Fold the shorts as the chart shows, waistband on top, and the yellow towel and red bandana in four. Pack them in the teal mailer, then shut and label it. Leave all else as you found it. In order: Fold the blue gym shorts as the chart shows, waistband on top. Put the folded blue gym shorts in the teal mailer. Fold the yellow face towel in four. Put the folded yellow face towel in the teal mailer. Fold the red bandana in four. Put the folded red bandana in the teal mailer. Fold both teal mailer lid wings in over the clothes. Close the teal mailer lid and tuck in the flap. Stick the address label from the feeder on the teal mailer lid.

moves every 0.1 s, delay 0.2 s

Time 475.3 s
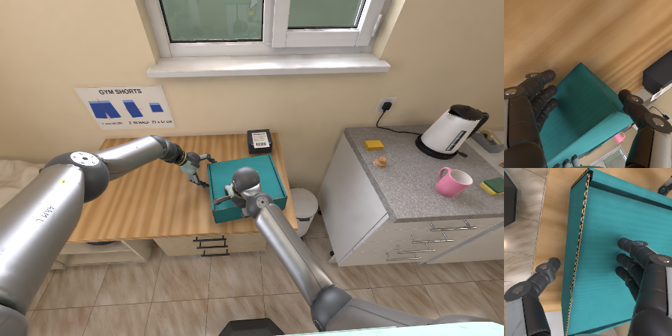C548 R485665358485595529456467584080t500451645i523549647m500548647r477548647e542631267 L450674402550583523542453578087t500554645i523448647m500448647r477448647e415573314

R504485498508498505500 L497471496498498501500
R506482498511498506500 L496470496498497500500
R507481498511498506500 L497473495497497500500t500499500i500501500m500501500r500501500
R509481499511498506500 L496477494495495501500i500499500m500499500r500499500
R509483499510498505500 L496482493494493502500t500493500i500503500m500503500r500503500
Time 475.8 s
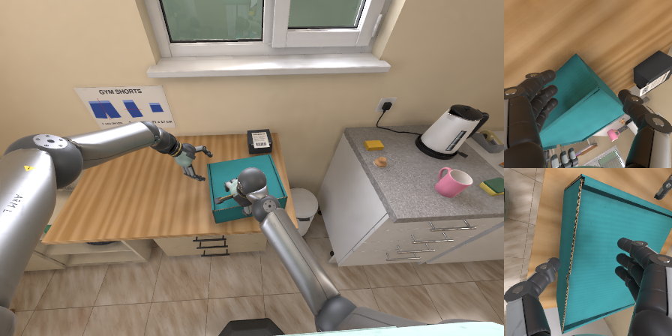C548 R486658358478590538457456579080t500451645i523548647m500548647r477548647e545633262 L447661402548585523539456581087t500554645i523448647m500448647r477448647e407562314

R506490499506499503500 L498489495496496501500t500499500i500501500m500501500r500501500
L500496498498499500500i500499500m500499500r500499500
Re501500503 Lt500491500i500505500m500504500r500504500
R500499500e504500506 Lt500501500i500501500m500501500r500501500
Re504499507 Lt500499500
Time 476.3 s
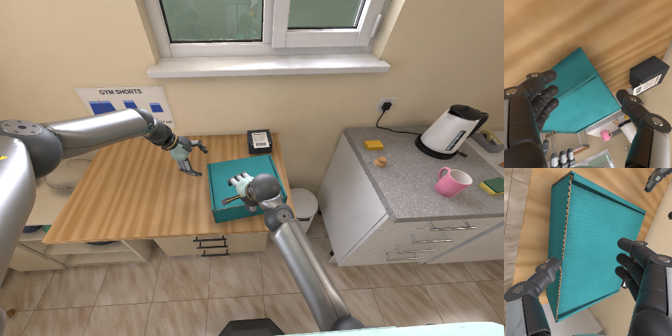C548 R489651358471582549458443571080t500451645i523548647m500548647r477548647e546635255 L445653400545587520533463587084t500551645i523449647m500450647r477449647e404556314

Re504499508 L501498498t500492500i500505500m500505500r500505500
R503498499501498502500e499499503 L500496496499499500500t500501500i500502500m500502500r500502500
R507494500505494505500 L498490489496495501500i500500499m500500499r500500499
R510492499507493507500e479501479 L496487485494493502500t500496500i500503500m500503500r500503500
R507495497504495505500e489501491 L497490489t500501500i500501500m500501500r500502500
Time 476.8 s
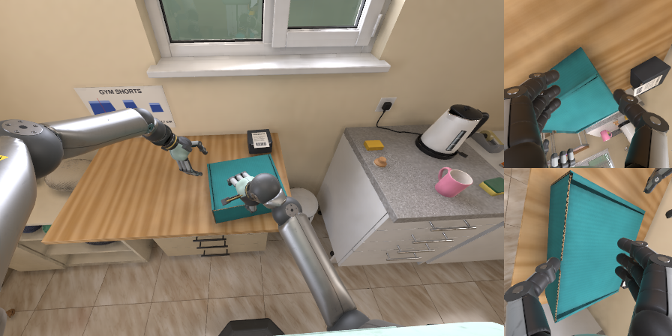C548 R489651358470581550458442570080t500451645i523548647m500548647r477548647e549635257 L445653399545587519532464587074t500545645i523454647m500454647r477453647e404555314

R503498498e506500508 Lt500497500i500503500m500503500r500503500
R502499501500500500500e514499514 Lt500502500i500499500m500499500r500501500
R502499502500500500500e514500513 L502500499499500500500t500501500i500501500m500501500r500501500
R509496501504496504500e510500506 L499494489497497500500t500502500
R517492501507492507500e503501496 L496487477494493501500t500496500i500503500m500503500r500503500
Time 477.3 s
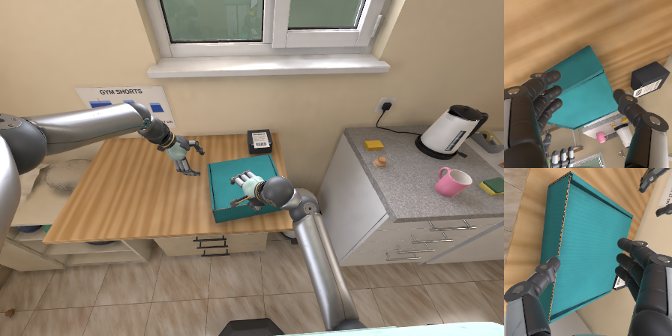C548 R492649359461576552457435563080t500451645i523548647m500548647r477548647e549635255 L444650396543589518527469591073t500546645i523455647m500455647r477455647e401552313

R522491500509490509500e502501495 L494483469492491502500t500500499i500501500m500501500r500501500
R525490501510490510500e510501499 L494484465492491501500t500497500i500504500m500504500r500504500
R530493503509490509500e519500503 L494488461492491501500t500496500i500505500m500505500r500505500
R532494505509490509500e526499506 L494489459491491502500t500494500
R534495506509490509500e539497506 L494490457491492502500t500496500i500505500m500505500r500505500
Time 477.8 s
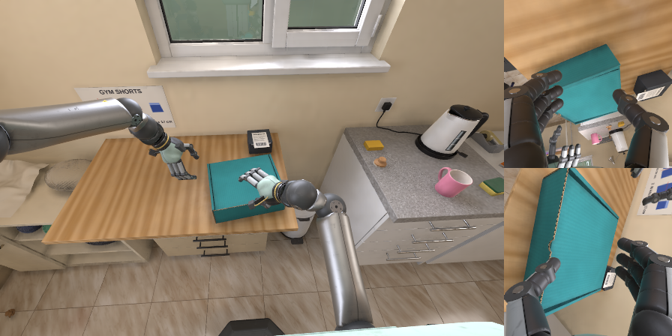C548 R500645360445563555459422548080t500451645i523548647m500548647r477548647e553636254 L441644384539591513516479596071t500545645i523457647m500457647r477456647e391545307

R538495506509490509500e552494506 L493491452491492501500t500495500i500505500m500505500r500505500
R539495505509490510500e555490506 L493492450491492501500t500495500i500505500m500505500r500505500
R539497505509490509500e546488506 L493494450492492501500t500495500i500505500m500505500r500505500
R526498504507494506500e525491506 L496496466495495501500t500495500i500505500m500505500r500505500
R509499501 Lt500498500i500501500m500501500r500501500
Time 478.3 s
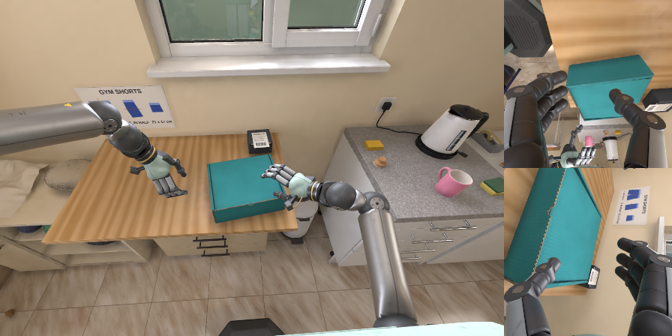C548 R519642363426543552466410526080t500451645i523548647m500548647r477548647e576633255 L436639359535594505500495600057t500539645i523464647m500464647r477464647e377540295

L499500499499500500500t500491498i500504499m500504499r500504499
Lt500499500i500501500m500501500r500501500
Lt500497500i500502500m500502500r500502500
Lt500501500
L502499498
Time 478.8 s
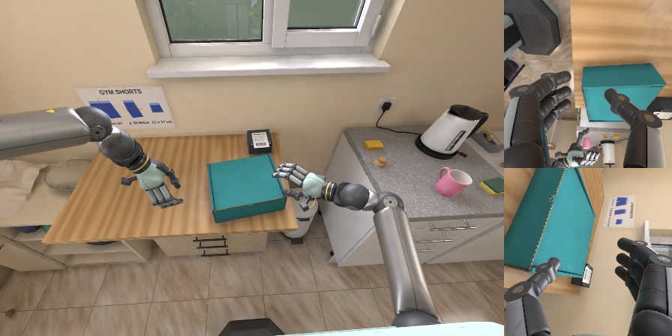C548 R525642364421536550470407519080t500451645i523548647m500548647r477548647e582631256 L435639351534594502495500600046t500532644i523469646m500469646r477469646e373540291

R500499498 L503499499
hold
Lm500499500
hold
hold
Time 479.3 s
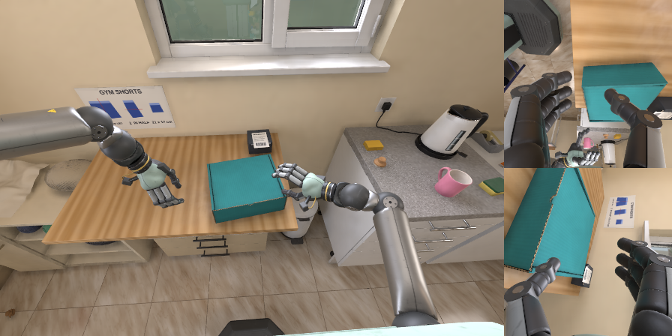C548 R525642364421536550470407519080t500451645i523548647m500548647r477548647e582631256 L435639351534594502495500600046t500533645i523469646m500469647r477469647e373540291

B501500500
B507500500
B517500500
B527500500
B535500500
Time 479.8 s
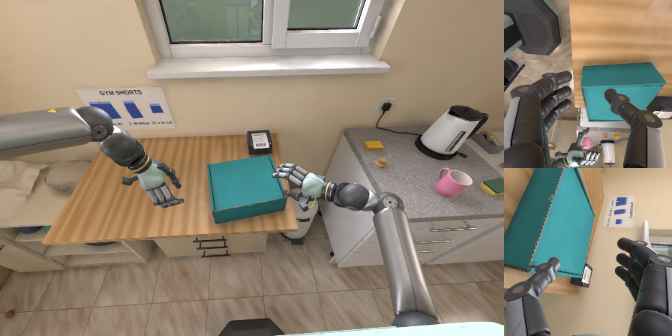C548 R525641364421536550470407519080t500451645i523548647m500548647r477548647e582631257 L435638352534594502495499600047t500533645i523469646m500469647r477469647e373540292

B543500500
B547500500
B550500499
B550500499
B547500500
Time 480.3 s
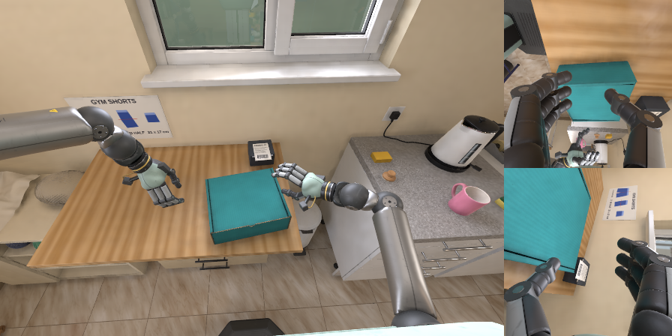C548 R525642364421536550470407519080t500451645i523548647m500548647r477548647e582631253 L435639351534594502495500600047t500533645i523469646m500469647r477469647e374540288

R501498497 B544500500
B538500500
B530500500
B520500500
B510500500
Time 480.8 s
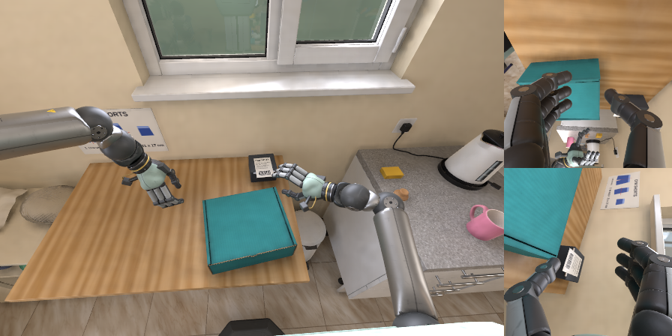C548 R525642363421536550470407519080t500451645i523548647m500548647r477548647e582631253 L435639350534594502495500600047t500533645i523469646m500469647r477469647e373540288

hold
hold
hold
hold
hold
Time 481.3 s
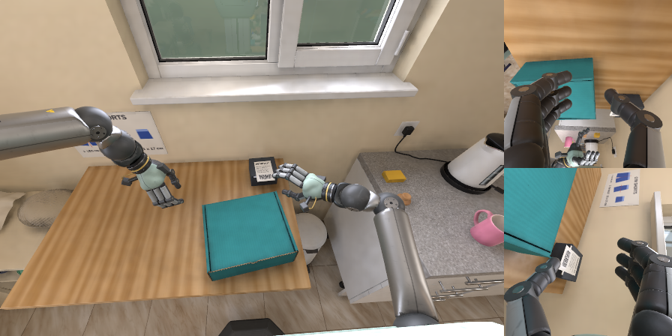C548 R525641363421536550470407519080t500451645i523548647m500548647r477548647e582631256 L435638351534594502495499600047t500533645i523469646m500469647r477469647e373540291

hold
hold
hold
hold
hold
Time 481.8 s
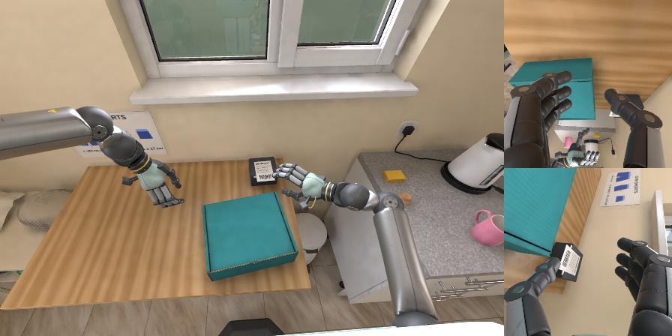C548 R525642364421536550470407519080t500451645i523548647m500548647r477548647e582631256 L435639351534594502495500600047t500533645i523469646m500469647r477469647e373540291

Rt500498501i500504500m500502501r500504500
Rt500491502i500514499m500508501r500514499
Rt500485502i500535495m500517501r500535495
Rt500478500i500546485m500521500r500546486
Rt500484500i500533487m500518499r500533488
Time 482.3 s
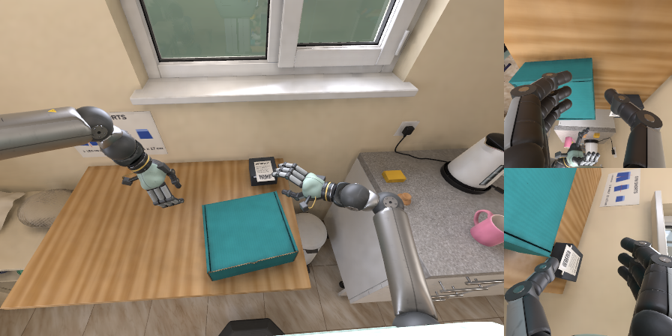C548 R525642364421536550470407519089t500446646i523557647m500553648r477556647e582631256 L435639351534594502495500600047t500533645i523469646m500469647r477469647e373540291

Rt500490499i500518490r500518490
Rt500494499i500508494r500511492
Ri500506495
Rt500498499i500505496
R503500502m500499500
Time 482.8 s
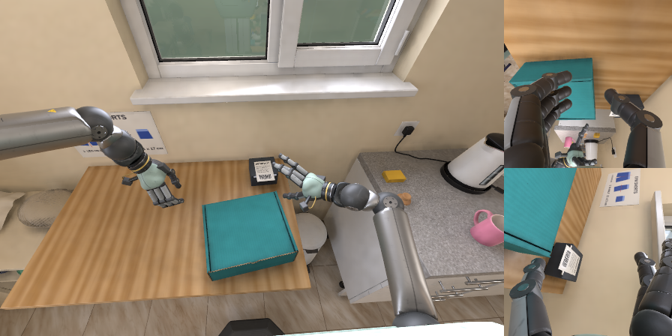C548 R525642364421536550470407519126t500427646i523598633m500574647r477599632e582631256 L435639351534594502495500600047t500533645i523469646m500469647r477469647e373540291

R506502508500499500500t500506502i500500501m500490503r500499501
R508504512500498501500t500501500i500500499m500498500r500501499
R508505512500498501500t500504499m500497499
R508505511501498500500i500501499m500499498r500501499
R507505510501498500500t500503499m500498499
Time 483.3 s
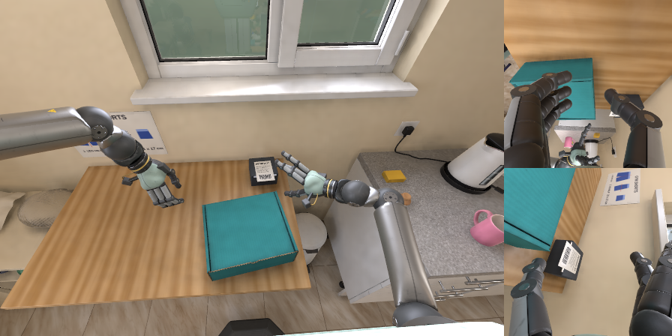C548 R528643368420535549470406519123t500428646i523601631m500569648r477602630e584630260 L435639351534594502495500600047t500533645i523469646m500469647r477469647e373540291

R506505510500498501500t500503500m500496500
R506505510500498501500t500504500m500495500
R505505510500498500500t500504500
R505505509500498500500t500503500m500496500
R505506508501498500500t500503500m500496500e507491515
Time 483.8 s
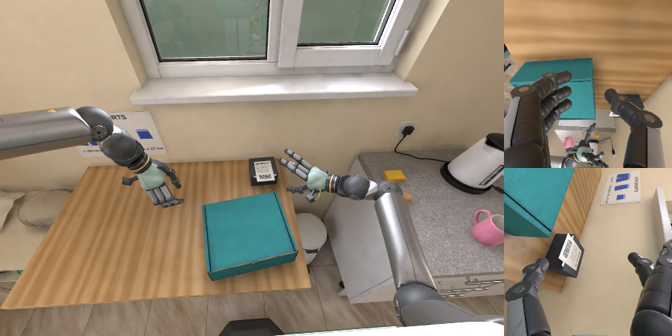C548 R531647374418534546470406517113t500433645i523600631m500564647r477603629e586627267 L435639351534594502495500600047t500533645i523469646m500469647r477469647e373540291

R504507508501498500500t500503500m500496500
R503506507500498501500t500506500m500496500
R503506506500498501500t500508500m500496500
R502506506500498500500t500509500m500496500e507490514
R501506505500498500500t500507500m500496500e508490513
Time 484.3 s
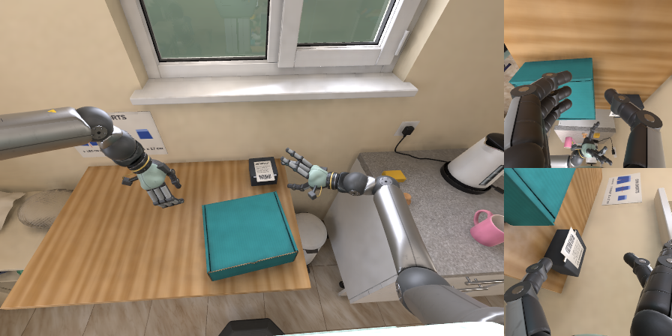C548 R533651379416533542471406515101t500439645i523600631m500558647r477603629e589623275 L435639351534594502495500600047t500533645i523469646m500469647r477469647e373540291

R501507504501498500500t500507500m500495500e504491513
R500506504501498501500m500495500
R500507504t500506500m500495500
R500508504500499501500t500505500m500495500
R499508504501498501500t500507500m500495500
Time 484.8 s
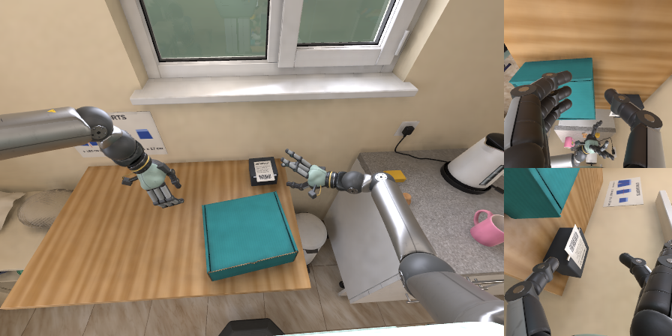C548 R534655382414532539471405513086t500448645i523600631m500552647r477603629e591618281 L435639351534594502495500600047t500533645i523469646m500469647r477469647e373540291

R499508504501498501500m500495500
R498508503500498501500t500506500m500495500
R498508502500498501500t500500499m500495500
R498508502t500502500m500495500
R498509502500498501500t500505500m500495500
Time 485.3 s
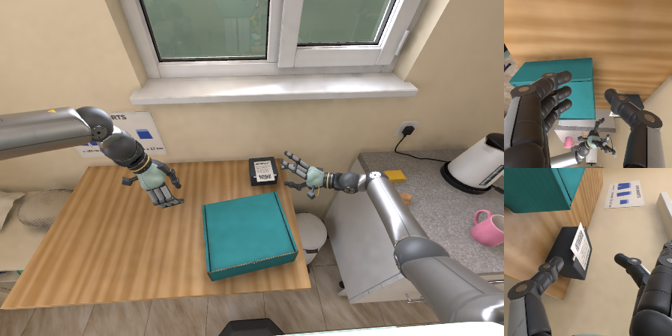C548 R533660385412529537473404511071t500456645i523600631m500545647r477603629e589614288 L435639351534594502495500600047t500533645i523469646m500469647r477469647e373540291

R496509502501498501500t500504500m500495500
R497509502501498501500t500504500m500495500
R494510500500498501500t500504500m500495500e487478527
R495509500t500505500m500495500
R498510500500499500500t500505500m500495500
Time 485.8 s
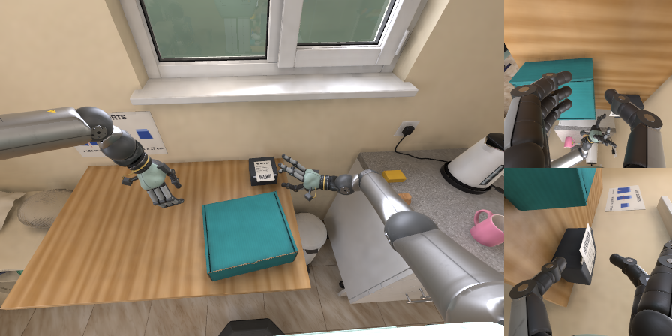C548 R532665387410527534475404509061t500459645i523601631m500538647r477603629e585606300 L435639351534594502495500600047t500533645i523469646m500469647r477469647e373540291

R499508500501499500500t500505500m500495500
R498505498501499500500t500505500m500495500
R498503496500499500500t500505500m500496500
Rt500504499m500494499r500499501
R500498497t500512497i500499501m500482495r500496504
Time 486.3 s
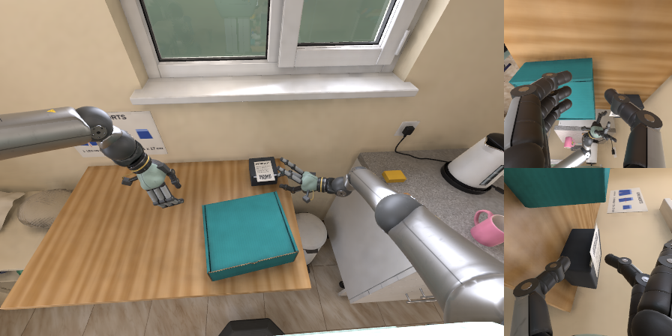C548 R530671387409526532476403508048t500466645i523601631m500531647r477603629e580600307 L435639351534594502495500600047t500533645i523469646m500469647r477469647e373540290

Rt500502500i500502498m500498500r500499500
Rm500502501r500501499
R495499498500501500500t500499501m500506502
R489499498500502500500t500499501m500502501
R485498498500503500500t500504500m500499500e494508495
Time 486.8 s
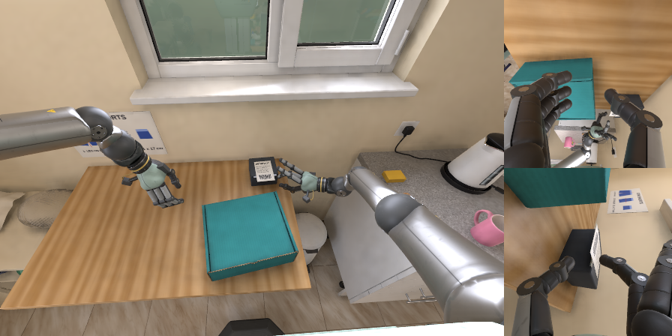C548 R530671387409526532475403508036t500471645i523600631m500525646r477600632e580600307 L435639351534594502495500600047t500533645i523469646m500469647r477469647e373540291

R485498498500504500500t500503499i500502498m500496499r500501499e497513491
R488498499t500507498i500500499m500490497r500499501e498513489
R489498499500502500500t500502500i500503497m500498500r500502498
R489497501500502501500t500503501m500498501
R489498502500502501500t500503501m500500502
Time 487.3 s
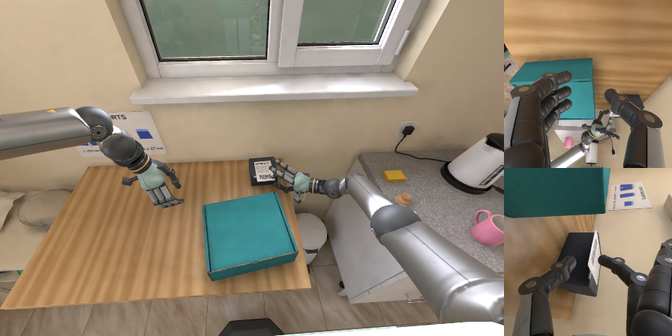C548 R523671388411526537476403510027t500475644i523598633m500520645r477600632e578605303 L435639351534594502495500600047t500533645i523469646m500469647r477469647e373540291

R490497503t500504501m500497501
R490499503500501500500t500505500m500496500
R493498502t500503499i500503497m500495499r500502498
R497498499500501500500t500508497i500501499m500489496r500499500
Rt500501500i500503497m500498500r500502498
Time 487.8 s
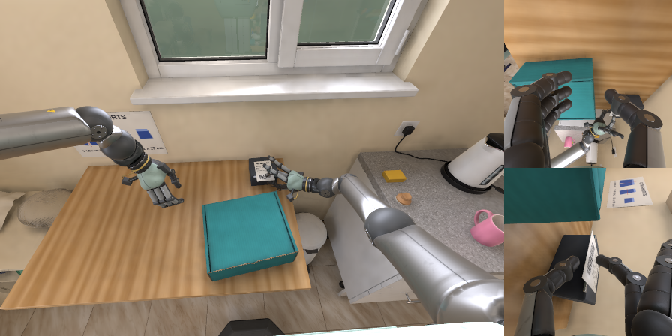C548 R517671391411526539477403510021t500479645i523599632m500518647r477600631e575607303 L435639351534594502495500600047t500533645i523469646m500469647r477469647e373540291

Rt500505499i500502498m500495498r500502498
Rt500498501i500504496m500503502r500505496
Rt500502501m500499502
Rt500502501m500499502
Rt500503501m500496501
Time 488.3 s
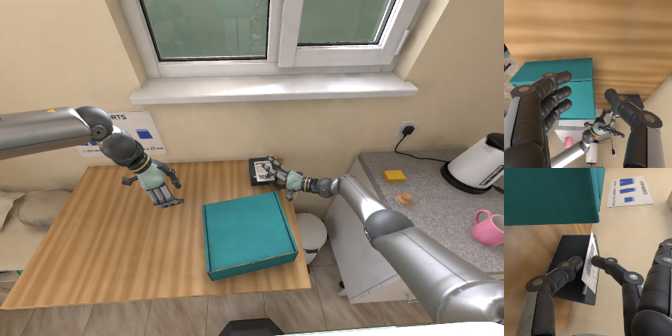C548 R517671391412526539477403511012t500483644i523598633m500513645r477599632e575608302 L435639351534594502495500600047t500533645i523469646m500469647r477469647e373540291

Rt500504500m500495500
Rt500505500m500494500
Rt500505500m500494500
Rt500505500m500499499
Rt500505500
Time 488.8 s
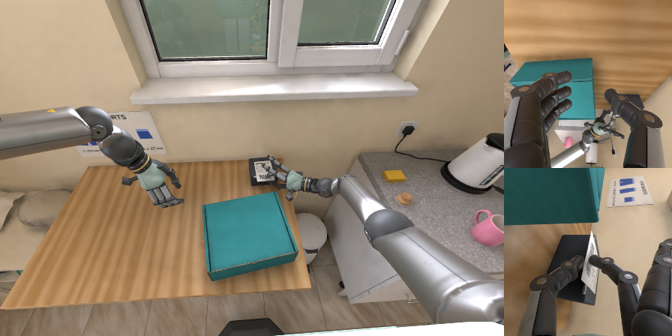C548 R517671391412526539477403511003t500487645i523598633m500508647r477601630e575608302 L435639351534594502495500600047t500533645i523469646m500469647r477469647e373540291

Rt500505500m500500499
Rt500503498i500504496m500490496r500500499
Rt500507496i500501499m500482493r500497502
Rt500510494i500498502m500477489r500494505
Ri500495504m500480490r500494505
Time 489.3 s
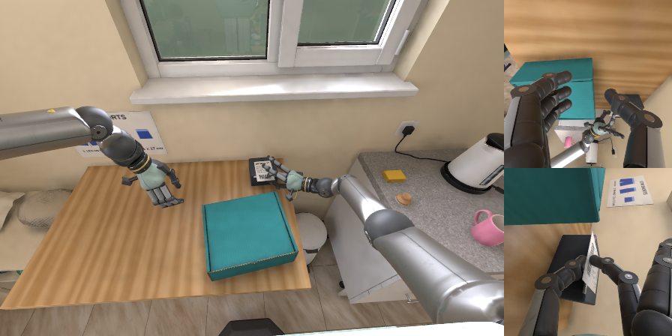C548 R517671391412526539477403511000t500492645i523598633m500508647r477600631e575608302 L435639351534594502495500600047t500533645i523469646m500469647r477469647e373540291

Rt500512494i500495504r500495503
R500497497i500495504m500481491r500496503
R501496498
R501495498i500497502r500495503
R501494498m500482491r500498501
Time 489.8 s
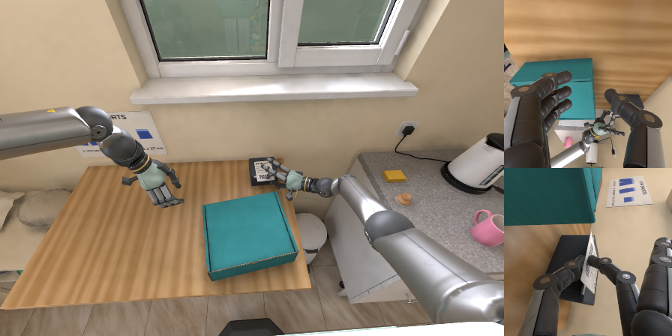C548 R517670391412525539477403511000t500492644i523591639m500506646r477591639e575608302 L435639351534594502495500600047t500533645i523469646m500469647r477469647e373540291

R501494497
R501493497i500498501r500497501
R501492498
R501492497i500498501r500495503
R500490498t500510495i500497502r500494503
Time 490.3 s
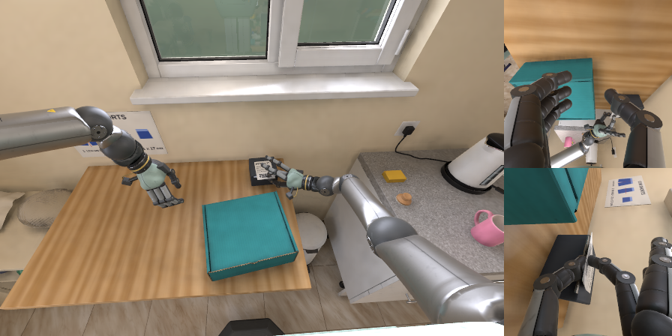C548 R517668391412526539477403511000t500492644i523588641m500505646r477586641e577611299 L435639351534594502495500600047t500533645i523469646m500469647r477469647e373540290

R499491498
R500494499
R500497499
Ri500501499r500498501
hold
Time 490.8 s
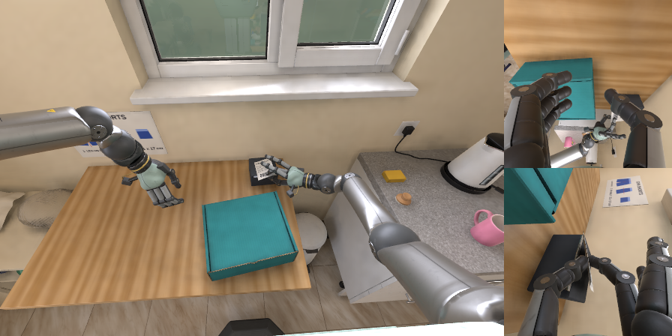C548 R517665391412526539477403511000t500493644i523585642m500505646r477580644e578613296 L435639351534594502495500600047t500533645i523469646m500469647r477469647e373540291

R500496497
R500486496500500499500i500498501
R500477495
R499474492500500499500
R499476490500500499500i500497501
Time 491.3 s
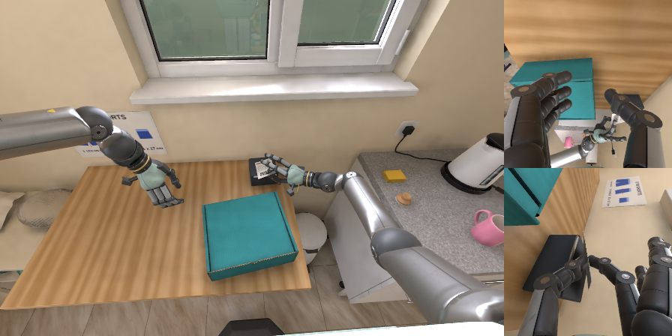C548 R517661391412527539476404511000t500493644i523585642m500505646r477578645e579614294 L435639351534594502495500600047t500533645i523469646m500469647r477469647e373540290

R499480489499500499500
R498483487499500499500
R497485483500499498500i500497501m500482490
R495487476500499498500
R492488468499499499500
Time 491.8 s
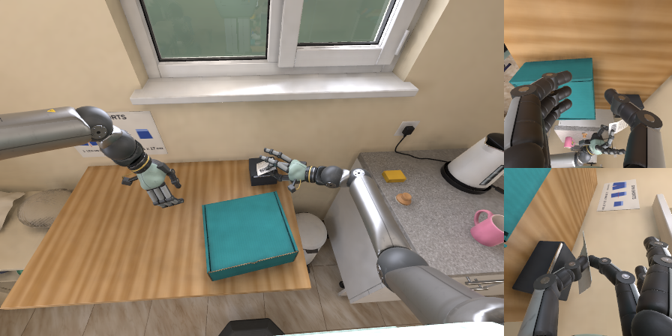C548 R516650385413530539473404512000t500493644i523581644m500505646r477578645e581620285 L435639351534594502495500600047t500533645i523469646m500469647r477469647e373540291

R490489462499498499500
R489490458499498498500
R489493457499498498500
R488495459500498498500
R489496462500498498500
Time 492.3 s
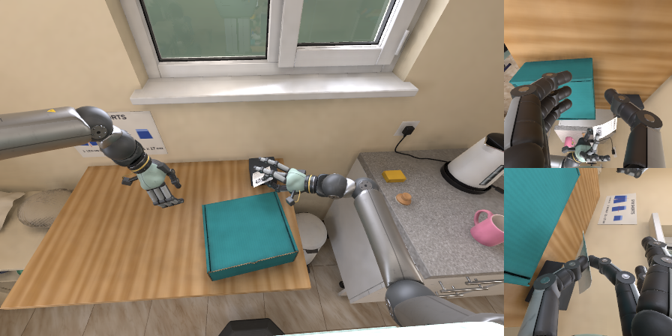C548 R510645366413534536469406513000t500493644i523579644m500505646r477578645e583627270 L435639351534594502495500600047t500533645i523469646m500469647r477469647e373540291

R490498465499498498500
R491499468499498498500e498504481
R492500470499498498500e497504483
R492500470499498497500e499503483
R492501471499498497500
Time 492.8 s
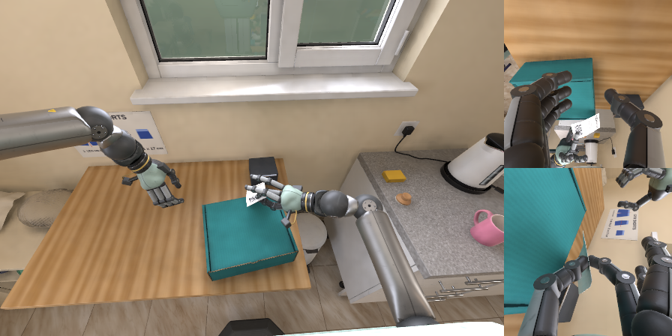C548 R504644347414538533464408513000t500493644i523579644m500505646r477578645e583631255 L435639351534594502495500600047t500533645i523469646m500469647r477469647e373540291

R492501472499498498500
R492502472499498498500
R493504474499498497500
R493505475499499497500
R494506477499499497500
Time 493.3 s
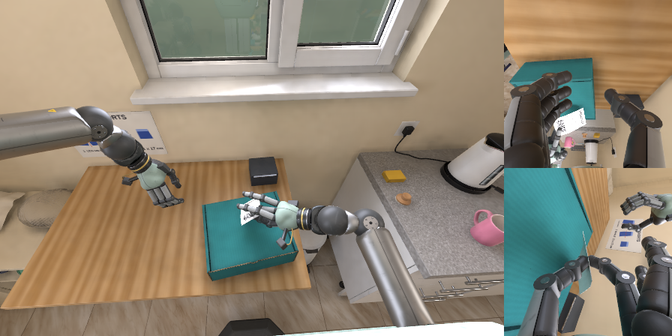C548 R500645332415544529459410514000t500493644i523579644m500505646r477578645e583632244 L435639351534594502495500600047t500533645i523469646m500469647r477469647e373540291

R496503486
hold
hold
hold
hold
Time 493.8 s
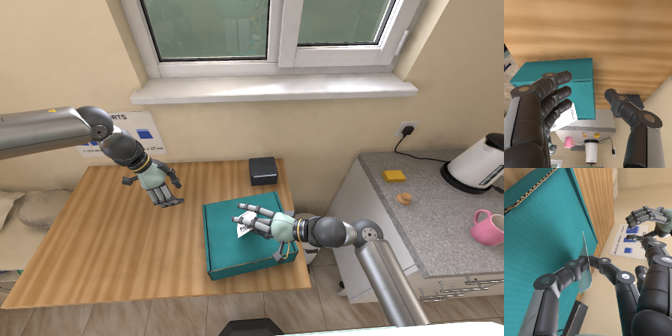C548 R497647324416547528455412514000t500493644i523579644m500505646r477578645e583632238 L435639351534594502495500600047t500533645i523469646m500469647r477469647e373540292

hold
R501500500
hold
hold
R501500500499500501500
R503500501498501505500
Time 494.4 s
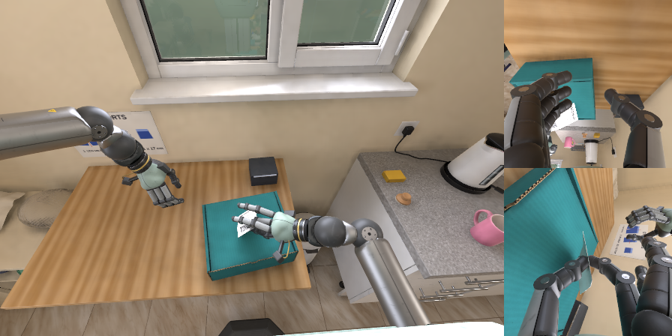C548 R498647325416547528456412514000t500493644i523579644m500505646r477578645e583632239 L435639351534594502495500600047t500533645i523469646m500469647r477469647e373540291

R504500503496501510500
R504501503495501513500
R504502504495502514500e491502496
R503503503496502513500
R503503502495502513500t500509496i500499501m500481489
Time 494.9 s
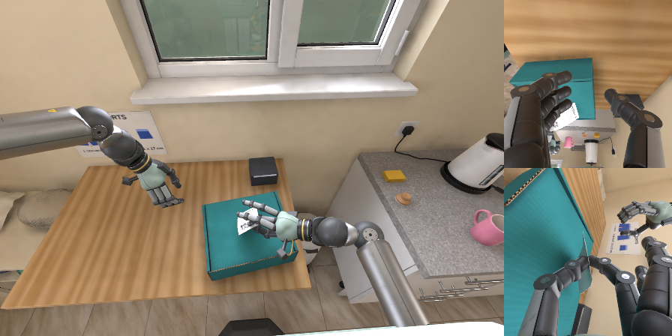C548 R499648326410535526470407521000t500493644i523579644m500505646r477578645e583632238 L435639351534594502495500600047t500533645i523469646m500469647r477469647e373540291

R502503502495501513500
R502503501496501513500
R502503501496502513500
R501504500495502512500e498501501
R500503499496501507500e504499503
